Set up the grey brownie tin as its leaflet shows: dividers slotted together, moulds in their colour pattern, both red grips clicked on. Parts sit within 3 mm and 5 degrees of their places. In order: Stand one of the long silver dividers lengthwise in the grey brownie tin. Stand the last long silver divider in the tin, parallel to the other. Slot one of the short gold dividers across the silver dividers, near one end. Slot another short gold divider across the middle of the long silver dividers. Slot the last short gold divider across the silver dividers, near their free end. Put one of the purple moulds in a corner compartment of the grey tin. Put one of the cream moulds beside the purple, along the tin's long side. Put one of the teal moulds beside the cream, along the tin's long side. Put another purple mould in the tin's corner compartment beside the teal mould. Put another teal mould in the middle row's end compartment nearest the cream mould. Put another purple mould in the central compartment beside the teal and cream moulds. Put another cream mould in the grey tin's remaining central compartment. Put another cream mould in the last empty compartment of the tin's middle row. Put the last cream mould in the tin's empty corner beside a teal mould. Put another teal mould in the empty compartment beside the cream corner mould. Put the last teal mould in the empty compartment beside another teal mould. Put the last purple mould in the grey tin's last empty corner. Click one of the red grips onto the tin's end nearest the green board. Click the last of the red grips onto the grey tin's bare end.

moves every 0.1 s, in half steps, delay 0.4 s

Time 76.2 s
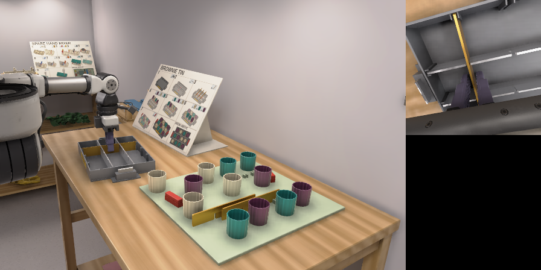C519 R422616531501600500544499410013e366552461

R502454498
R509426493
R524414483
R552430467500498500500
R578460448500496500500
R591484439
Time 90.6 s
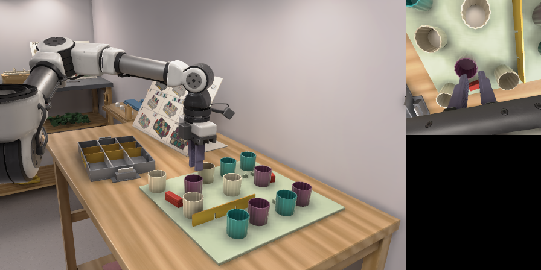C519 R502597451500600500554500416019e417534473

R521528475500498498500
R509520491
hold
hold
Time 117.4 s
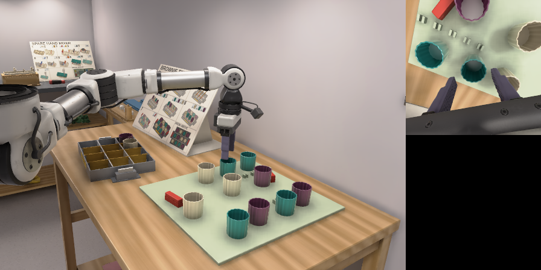C519 R522603492500600499470499405062e434551475

R500516498
R500530498
R500532498
R500524500500498500480
R500514500
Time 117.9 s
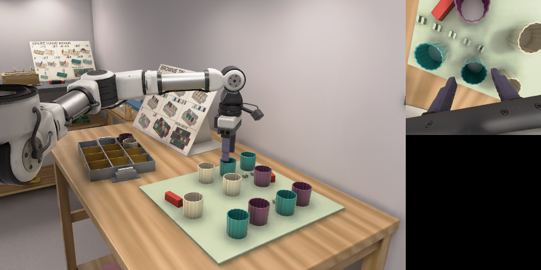C519 R522604492500600500470500405062e433552475

R500508500
hold
hold
hold
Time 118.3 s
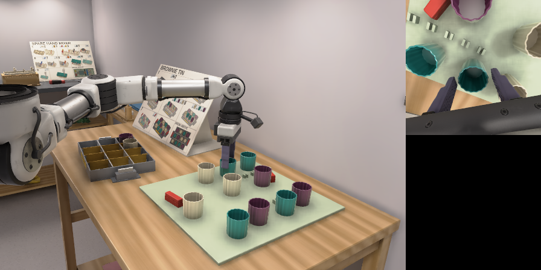C519 R522609492500600500470500404062e433554476

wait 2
R500478500
R500456500
R500434500
R496428502
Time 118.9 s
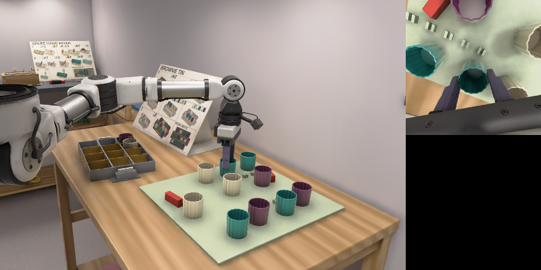C519 R522609492500600500470500404048e433554476

R475430509
R448444518
R421464528500502500500
R405482532e412500507
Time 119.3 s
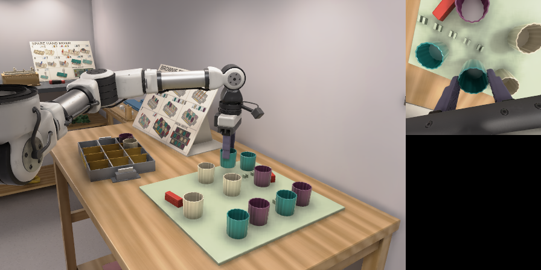C519 R521597492500600500470500404048e433548475

R397494535e410510505
R394500537e409506499
R392500537e408504493
R392500537
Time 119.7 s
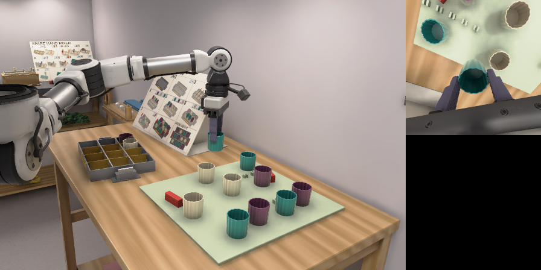C519 R506589497501600500469500405048e420545476

R394500537498502500500
R393500535
R393500535
R395502535
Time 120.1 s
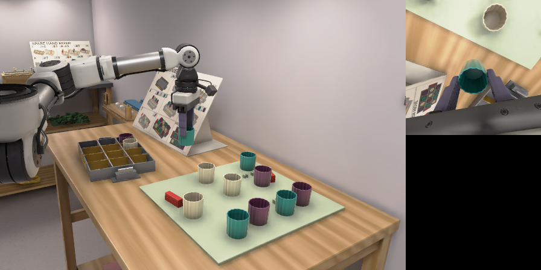C519 R483589505501600500470500405048e400546475

R401510534
R411518531
R438528522
R467532512
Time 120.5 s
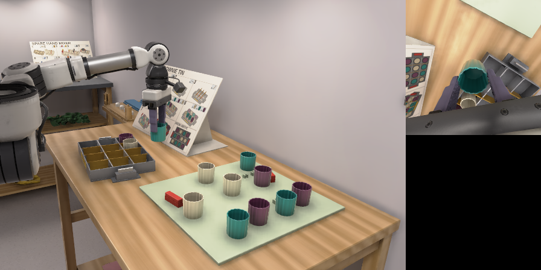C519 R461589512501600499469500405048e383548470

R489522505500502502500
R496508500
hold
hold
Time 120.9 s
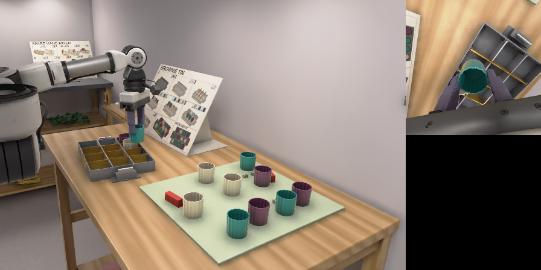C519 R447594517501600499469500405048e374551466

R500516500
R500532500502500500500
R500544500
R500546500
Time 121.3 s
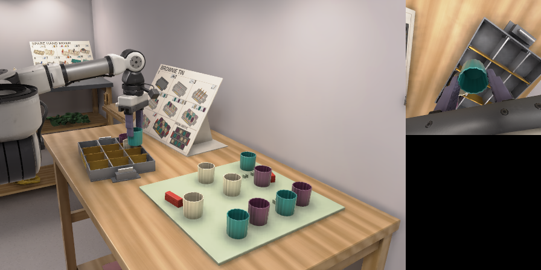C519 R447595517500600499468500405048e374551466

R500544500
R500538500
R500528500
R500522500500500500511
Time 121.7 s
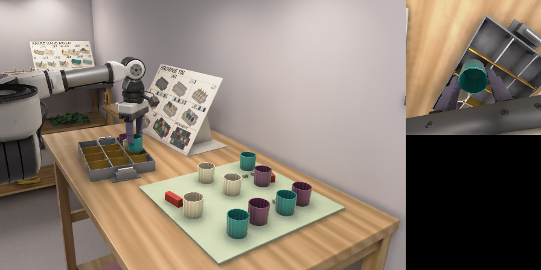C519 R447604517500600500468500405048e373555466

hold
hold
R500502500
hold
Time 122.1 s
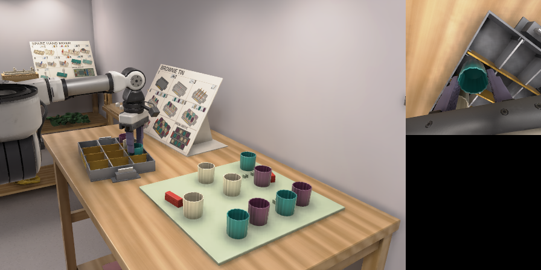C519 R447610517500600500468500405048e373558466

hold
R500478500
R504454500
R531436488500498500500
R560438477500496500500
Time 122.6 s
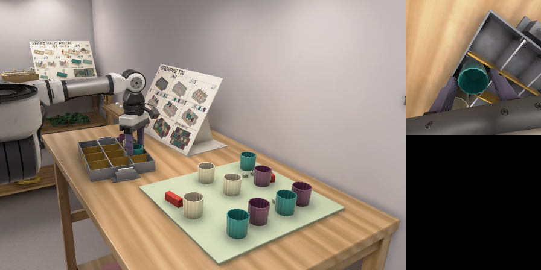C519 R447611517500600500468500405059e373559466

R586458465500496500500
R600480460500496500500
R606494457500496500500e576498529
R608500457500496500500
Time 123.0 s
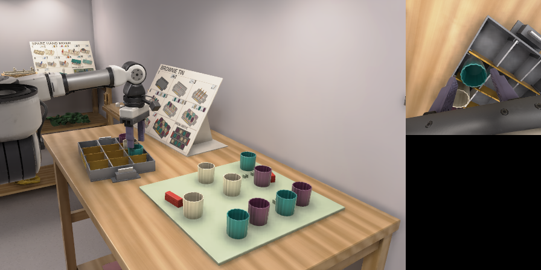C519 R451601515500600500469500405059e377552468

R608500459500494500500
R606500459500494500503
R606500457500496498500
R606500457500496498500
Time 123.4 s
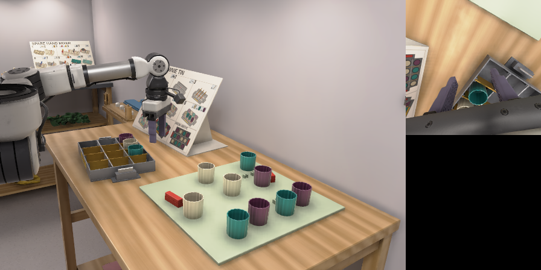C519 R472597507500600500472500404059e392551473

R606500459500496500500
R608500459500496500500
R608500457500494498500
R606500457
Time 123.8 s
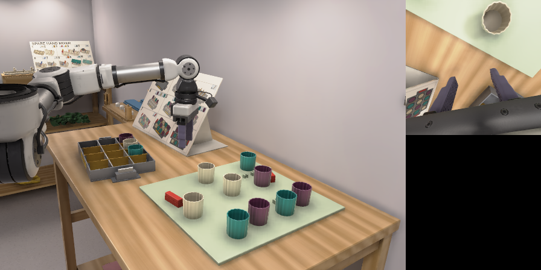C519 R495597498500600500475500403060e411550476

R606500459502496498500
R606502459502496500500
R600508460502496500500
R590516465500496498500
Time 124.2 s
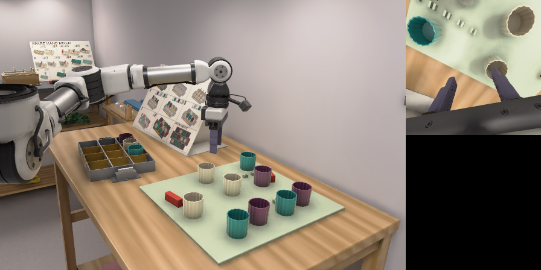C519 R517597489500600499479499402062e432549475

R564526476500496498500
R535530486
R513520494
hold
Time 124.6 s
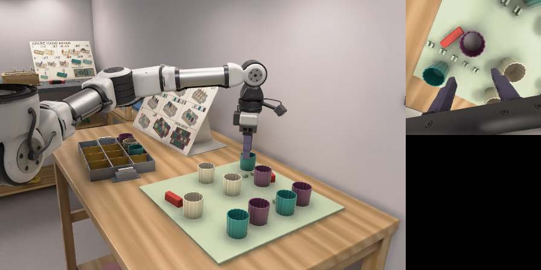C519 R539598480500600500482500402062e453549469

hold
hold
R500516500
R498532500
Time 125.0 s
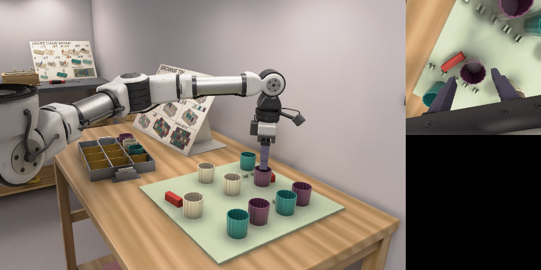C519 R546603478500600500483500401062e457551467

R498534500
R500526500500500500480
R500514500
R500506500
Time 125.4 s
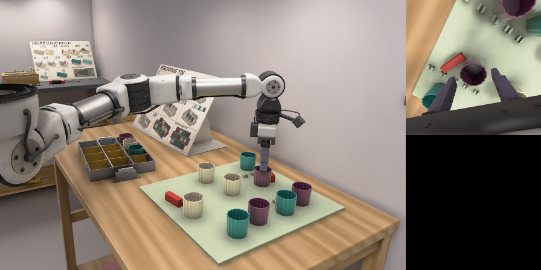C519 R546606478500600500483500401062e456553468

R500502500
hold
hold
hold
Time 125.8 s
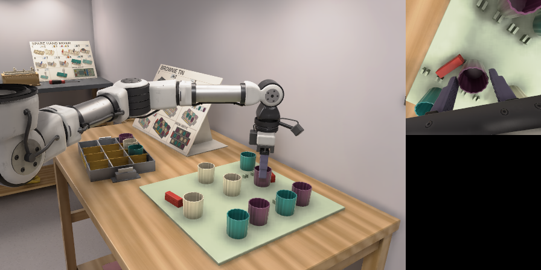C519 R546609478500600500483500401048e456554468

hold
R500482500
R500460500
R500438500
R498428500
R481430506
R461438511500502500500
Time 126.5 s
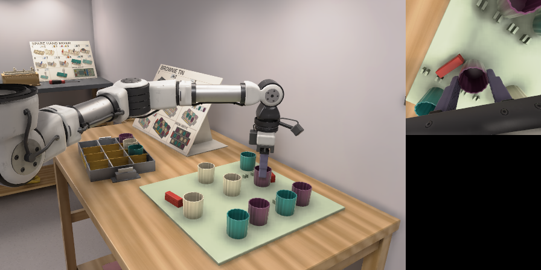C519 R546607478500600500483500401048e456553468

R434456518500504500500
R414474525
R401490528498504502500e403504530
R396498527498506502500
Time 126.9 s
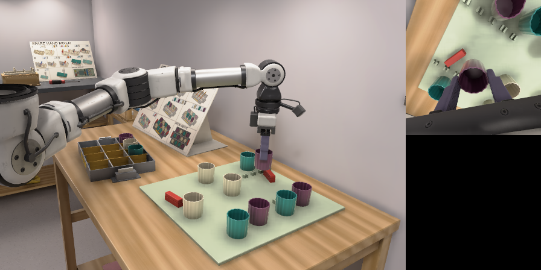C519 R543593478500600500483500401048e453545468

R394502527498506500500
R395502529498504500500
R395502529498504502500
R395500529500506502500
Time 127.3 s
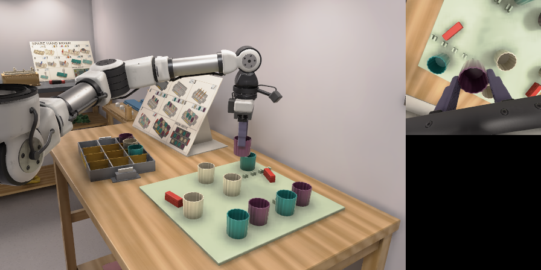C519 R525588484501600500480500402048e434545474

R395500529500506500500
R395500529498506500500
R397500529498504502500e409494483
R397500529500504502500e410478475
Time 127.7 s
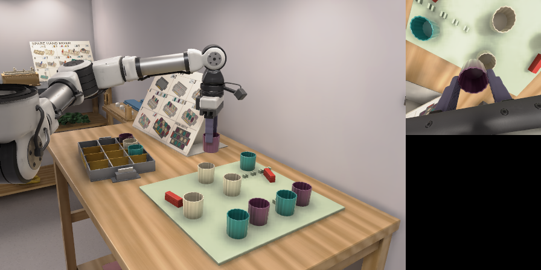C519 R502588489500600500476500403048e412545476

R397500529500504502500e412484470
R399504528500506500500
R406514525
R416522522498504500500
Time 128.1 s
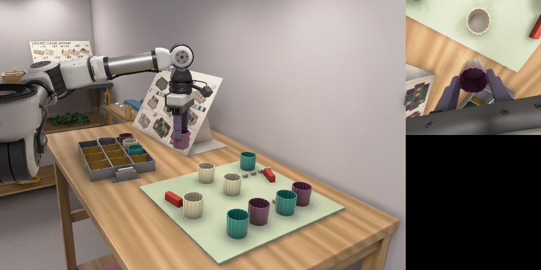C519 R480588496500600500473500404048e392544472

R443530515
R471532508500502502500
R490522503
hold
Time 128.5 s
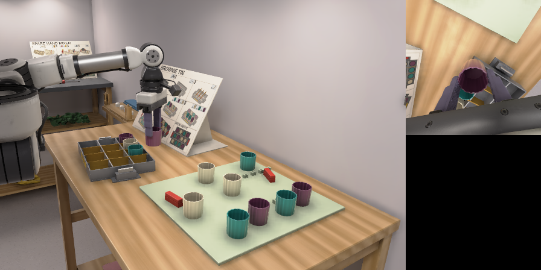C519 R459590501501600500469500405048e376546466

hold
hold
R500516500
R500532500
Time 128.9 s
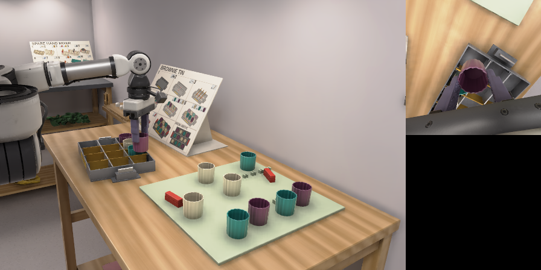C519 R454595503500600500468500405048e373549465

R500544502
R500546500
R500544500
R500538500
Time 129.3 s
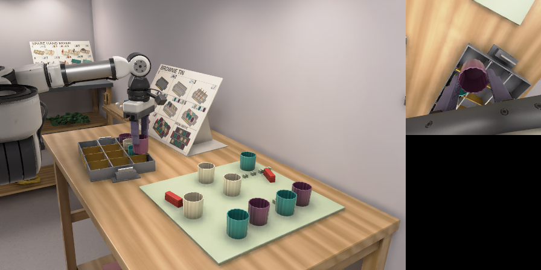C519 R454598503500600500468500405048e373550465

R500528500
R500520500500500500511
R500510500
R500504500
